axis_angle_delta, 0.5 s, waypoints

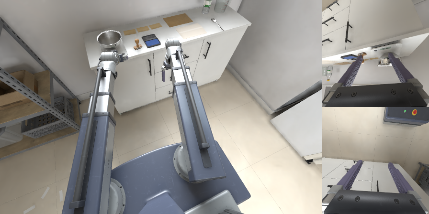R 562 -317 8, 0 0 -100, 0 100 0, 80. L 759 -58 94, 73 -23 -64, 30 95 1, 80. Camera 22 -26 691, 46 -19 -87, -39 -92 0

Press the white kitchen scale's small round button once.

done
